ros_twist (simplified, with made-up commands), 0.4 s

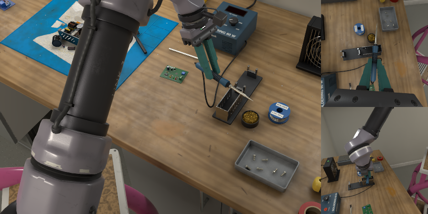R 593 372 981, 21 -34 -92, -85 -52 0, 15. Camera 383 -348 1763, 6 63 -77, 98 -19 -8

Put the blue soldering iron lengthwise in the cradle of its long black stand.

twist: {linear: {x: 0.073, y: 0.022, z: -0.019}, angular: {x: 0.01, y: -0.01, z: -0.71}}
gripper: {position: 0.000}
